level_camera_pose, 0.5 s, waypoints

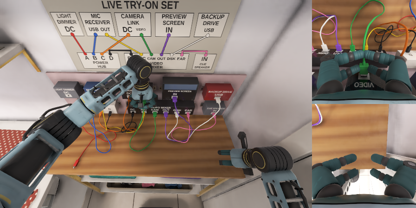R 316 585 208, 1 94 35, 100 0 -2, 26, tips 19 -21 110, 19 21 109, -19 21 109, -19 -21 109. L -56 482 407, 0 100 6, -100 0 1, 0, tips 19 5 108, 19 -6 108, -19 -15 108, -19 15 108. Base. Head 0 49. Camera 670, 0 75 66, 100 0 0
R579646302501594535600500498026t500500500i500500500m500500500r500500500 L486620352500600506400500501000t500500500i500500500m500500500r500500500 B500500500 E500500

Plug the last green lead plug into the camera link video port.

L486620354500600507400500501000t500491493i500513489m500515488r500485489
